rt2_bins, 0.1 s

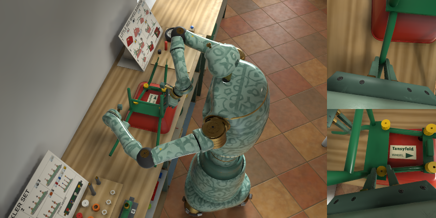R 392 14 962, 52 16 -84, 31 -95 1, 28. L 562 178 896, -5 -34 -94, -99 14 0, 15. Base. Camera 67 1038 2391, 17 -57 -80, -96 -30 0

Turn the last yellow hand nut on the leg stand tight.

0 128 128 128 128 128 141 167 128 128 128 128 128 128 254 128 128 128
